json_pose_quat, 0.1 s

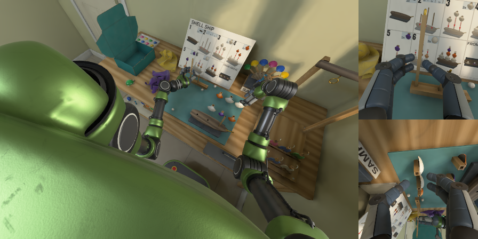R 650 -43 885, 2 32 -95, -100 -1 -3, 35, tips 0 -27 145, 12 25 146, -12 25 147. L 675 331 877, 98 12 -13, 12 -99 2, 15, tips 0 17 146, 12 -16 147, -12 -16 147. Base. Camera 86 35 1492, 37 24 -90, 55 -84 0
{"right": {"position": [0.650, -0.043, 0.885], "rotation": [0.126, -0.703, 0.692, 0.106], "gripper": 0.035, "thumb": [0.000, -0.027, 0.145], "index": [0.012, 0.025, 0.146], "middle": [-0.012, 0.025, 0.147]}, "left": {"position": [0.675, 0.331, 0.877], "rotation": [0.034, -0.751, -0.052, -0.658], "gripper": 0.015, "thumb": [0.000, 0.017, 0.146], "index": [0.012, -0.016, 0.147], "middle": [-0.012, -0.016, 0.147]}, "base": [0.000, 0.000, 0.000]}

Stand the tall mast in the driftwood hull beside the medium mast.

{"right": {"position": [0.650, -0.044, 0.885], "index": [0.012, 0.026, 0.146], "middle": [-0.012, 0.026, 0.147]}, "left": {"position": [0.674, 0.330, 0.877], "rotation": [0.031, -0.751, -0.049, -0.658], "gripper": 0.016}}
